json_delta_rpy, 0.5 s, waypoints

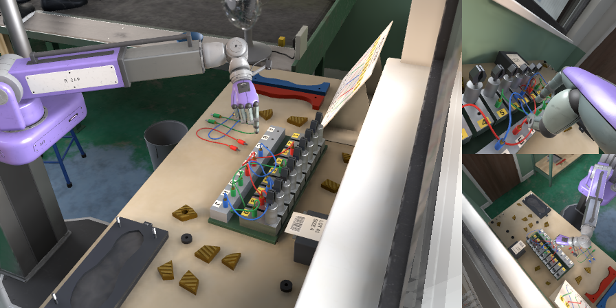R 765 180 175, 24 -18 -95, 41 -87 27, 9, tips 15 28 122, 15 67 122, 6 36 87, -8 32 78, -18 32 71. Base. Camera 1186 -884 962, -34 72 -61, 92 40 -4

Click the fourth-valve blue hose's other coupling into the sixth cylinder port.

{"arm": {"position": {"x": 37.7, "y": -49.4, "z": -21.2}, "rotation": {"roll": 10.3, "pitch": -1.2, "yaw": -30.6}, "grip": 0.10, "thumb": {"thumb_x": -0.2, "thumb_y": -0.3, "thumb_z": 0.1}, "index": {"index_x": -0.3, "index_y": 1.1, "index_z": 0.5}, "middle": {"middle_x": 0.0, "middle_y": -0.1, "middle_z": -0.8}, "ring": {"ring_x": 0.0, "ring_y": 0.0, "ring_z": -0.5}, "little": {"little_x": 0.3, "little_y": 0.1, "little_z": 0.4}}, "base": {"forward": -0.1, "left": 0.2, "turn_left": 0.0}}
